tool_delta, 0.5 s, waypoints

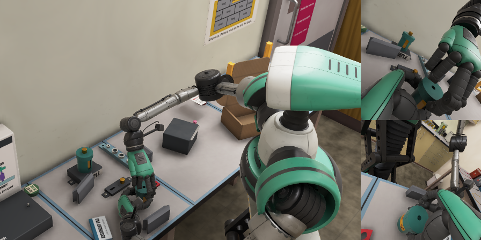R -14 1139 1176, 0 100 0, 46 0 -89, 72, tips 15 3 124, 24 90 125, 6 90 125, -10 40 66, -21 39 60. L -17 1181 1175, 56 30 77, 81 -1 -59, 44, tips 15 -17 124, 24 -75 126, 6 -76 125, -10 -43 56, -22 -42 51. Base. Camera 1220, 6 58 81, 100 -9 0

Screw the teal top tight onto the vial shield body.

R501500500500500403482t500508500i500490500m500490500l500500500 L500501500500500500485t503455483i498525493m499523492r500500501l500501500 B500500500
